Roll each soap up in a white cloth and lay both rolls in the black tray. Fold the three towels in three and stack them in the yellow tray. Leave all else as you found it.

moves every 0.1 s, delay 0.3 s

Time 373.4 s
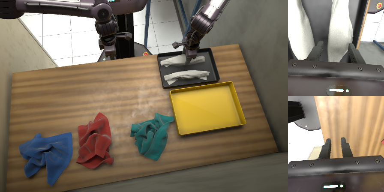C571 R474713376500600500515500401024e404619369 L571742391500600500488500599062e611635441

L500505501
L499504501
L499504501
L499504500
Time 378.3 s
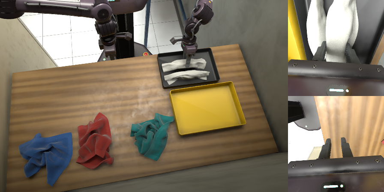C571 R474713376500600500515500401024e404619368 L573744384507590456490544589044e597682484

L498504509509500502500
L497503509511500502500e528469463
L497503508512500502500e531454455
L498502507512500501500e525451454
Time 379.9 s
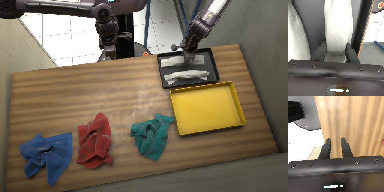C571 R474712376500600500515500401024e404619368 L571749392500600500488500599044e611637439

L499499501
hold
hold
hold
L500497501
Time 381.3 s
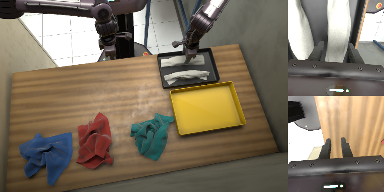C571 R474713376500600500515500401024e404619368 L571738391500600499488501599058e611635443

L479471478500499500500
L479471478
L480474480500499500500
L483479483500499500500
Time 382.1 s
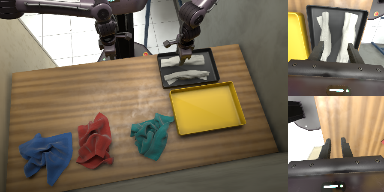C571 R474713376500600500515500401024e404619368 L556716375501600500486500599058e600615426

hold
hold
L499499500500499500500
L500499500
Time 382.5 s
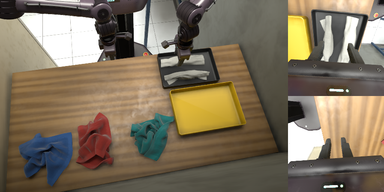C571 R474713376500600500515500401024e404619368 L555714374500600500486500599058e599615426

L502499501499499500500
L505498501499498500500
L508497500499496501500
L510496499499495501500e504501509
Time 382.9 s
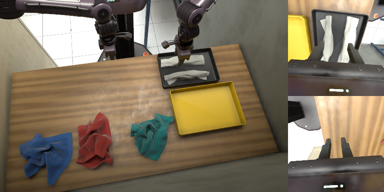C571 R474713376500600500515500401024e404619368 L555714373500600500485500599058e600615427

L513496499498494501500e503500511
L515496499498493502500e505502514
L516496500498492503500e506504516
L517497501498492503500e506506517
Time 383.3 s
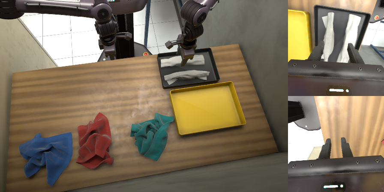C571 R474713376500600500515500401024e404619368 L559713373499600498478502598058e602616431

L518497501497491503500e507508519
L518498501497490504500e507510520
L516500502497490506500e507512520
L514501502497490507500e507515520
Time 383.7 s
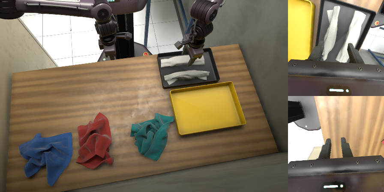C571 R474713376500600500515500401024e404619369 L566712372495600495468503595058e604618438

L511503502497490508500e507519519
L507505502498491509500e507522517
L504507500497492510500e506525515
L499509499497493511500e506529513
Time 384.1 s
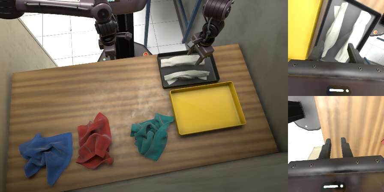C571 R474712376500600500515500401024e404619368 L574712372487599489453504588058e608625448

L493510498498494512500e505530508
L486512496498496513500e504532504
L480512494497498513500e502534501
L475511491497499513500e502536496
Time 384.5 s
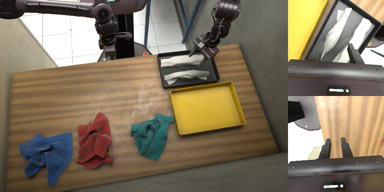C571 R474712376500600500515500401024e404619369 L575716372471594482442497581058e612640456

L469510488498501513500e501539489
L464511487499503512500e499538483
L458507484498505511500e497536477
L454506485498507510500e495533472
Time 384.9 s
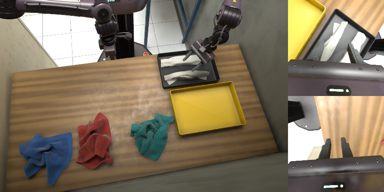C571 R474713376500600500515500401024e404619369 L566722368453586479441487580058e613655455

L452503485499509509500e494526467
L450501486499510507500e493518463
L449499488498511505500e490515460
L450498490498513503500e488510458
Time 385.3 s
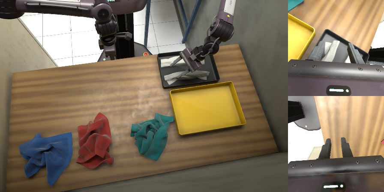C571 R474713376500600500515500401024e404619369 L547725361437576482451480585058e611669443

L452499493498514500500e487503456
L455499495498514498500e485498456
L459499497498514496500e483493456
L464500499498514494500e482487458
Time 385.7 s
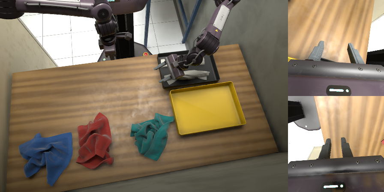C571 R474713376500600500515500401024e404619368 L525725356430571494470479593058e606673425

L470501500497514493500e481482460
L477502500497513491500e480478463
L484504500497512489500e479475466
L489505498496512488500e478473470
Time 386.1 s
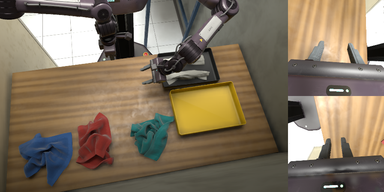C571 R474713376500600500515500401024e404619368 L509726355434575505487482598058e600670411

L495504497496510487500e478472474
L501503495496509487500e478470478
L506503493495508487500e480470482
L509502492495507487500e479472485
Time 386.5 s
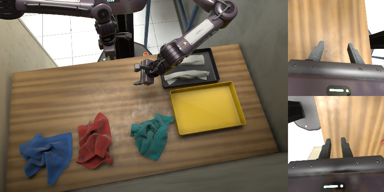C571 R474713376500600500515500401024e404619369 L501728354451586513506489599058e588655394

L512501491495506487500e478475487
L514499490495505487500e480474490
L515498490495504488500e481477492
L515496490496503489500e483480494
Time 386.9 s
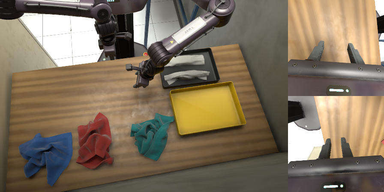C571 R474713376500600500515500401024e404619369 L504729350471595511516494598058e580643388

L515495490496502490500e485481496
L514495491496502492500e487482498
L512496493497501493500e489487498
L509496494498501494500e490491498
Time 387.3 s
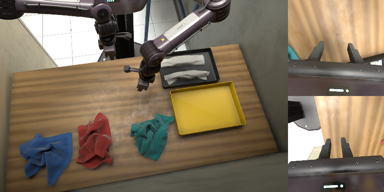C571 R474713376500600500515500401024e404619368 L510729345487599506521497598058e574635386

L507496495498501496500e494494499
L504497498e495496499
L502499500499500499500e497498499
hold
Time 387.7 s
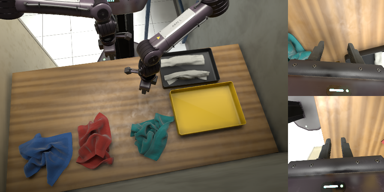C571 R474713376500600500515500401024e404619369 L516727341498600501523499597058e569628385

hold
hold
B503502502
B512507507
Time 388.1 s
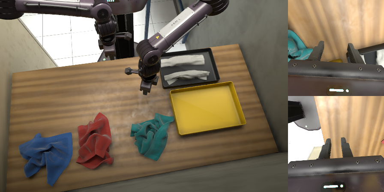C571 R474713376500600500515500401024e404619369 L517726340500600500523500597058e569627385

B523514513
B533520518
L505502498 B538524521
B539525521
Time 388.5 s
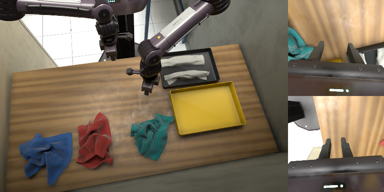C571 R478712372501600499517499401024e410619362 L522726338500600499521501598058e574627383

B535522519
B527517515
B517510510
hold
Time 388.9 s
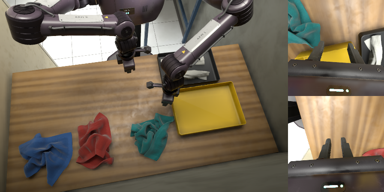C571 R499713356500600500523500403024e429619343 L544727324499600500515500599058e592627374

L496498502500500499500
hold
hold
hold
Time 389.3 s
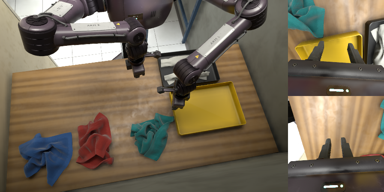C571 R503713353500600500525500403024e435619338 L550726322499600500513500599058e597627372

hold
hold
hold
hold
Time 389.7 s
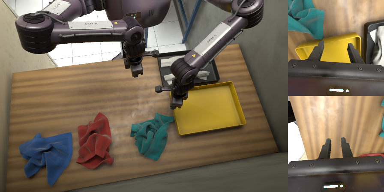C571 R503713353500600500525500403024e434619339 L549727322500600500513500599058e596627372

hold
R500501496500499500516 L500500500500500500495
R499503491500498500500 L500500499
R498505483500496500500 L499501498
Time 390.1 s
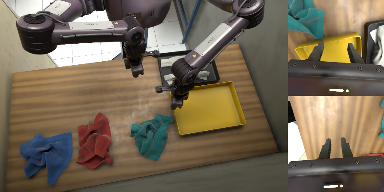C571 R503713353500600500525500403024e434619339 L549726322500600500513500599058e596627372

R498507476500495500500 L498501498
R497509469500494500500 L498501497500501500495
R497510465500492500500 L498501496
R498510463499492500500e501503498 L497502495500500500495
